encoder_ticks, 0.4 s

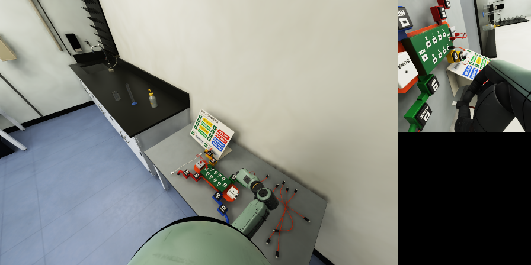R joints 50 2 104 46 -74 -111, 523 -299 195, 52 -43 -74, 68 73 6, 0, tips 22 42 128, 24 69 131, 8 54 76, -13 52 67. Torso joints 802. Base. Head 0 44. Camera 112 0 987, 72 0 -69, 0 -100 0
2619,2072,3233,2575,1210,790,0,22,42,128,24,69,131,8,54,76,-13,52,67,802,0,0,2048,2048,2548

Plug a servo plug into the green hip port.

2492,2023,3128,2656,1555,615,0,23,49,125,26,61,127,8,53,76,-13,52,67,802,0,0,2048,2048,2548
